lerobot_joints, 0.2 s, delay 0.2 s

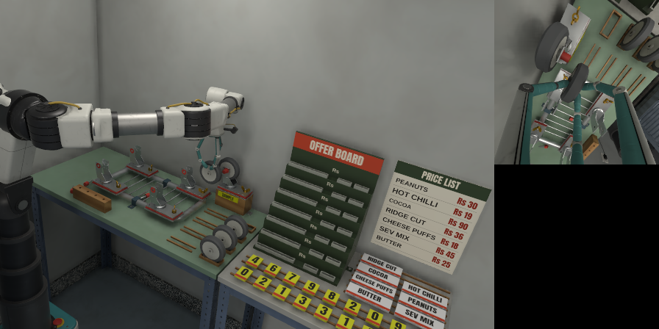R joints 96 48 -103 65 -83 83 16, 637 -346 201, 0 0 -100, -100 0 0, 22, tips 0 -24 200, 10 9 198, -12 9 198. Torso joints 422. Base. Camera -636 -1120 981, 81 39 -45, 49 -86 13
{"j1.pos": 96.5, "j2.pos": 48.3, "j3.pos": -103.3, "j4.pos": 65.0, "j5.pos": -83.2, "j6.pos": 83.5, "j7.pos": 15.8, "grip.pos": 13, "thumb_x.pos": 0.0, "thumb_y.pos": -24.2, "thumb_z.pos": 199.7, "index_x.pos": 10.4, "index_y.pos": 9.1, "index_z.pos": 197.8, "middle_x.pos": -11.6, "middle_y.pos": 9.0, "middle_z.pos": 198.0, "t1.pos": 421.6, "forward.pos": 0.0, "left.pos": 0.0, "turn_left.pos": 0.0}

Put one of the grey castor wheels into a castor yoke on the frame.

{"j1.pos": 99.7, "j2.pos": 37.5, "j3.pos": -103.9, "j4.pos": 64.7, "j5.pos": -80.2, "j6.pos": 85.5, "j7.pos": 25.9, "grip.pos": 4, "thumb_x.pos": 0.0, "thumb_y.pos": -3.9, "thumb_z.pos": 193.7, "index_x.pos": 10.4, "index_y.pos": -3.9, "index_z.pos": 195.8, "middle_x.pos": -9.4, "middle_y.pos": -4.4, "middle_z.pos": 195.0, "t1.pos": 421.0, "forward.pos": 0.1, "left.pos": 0.0, "turn_left.pos": 0.0}
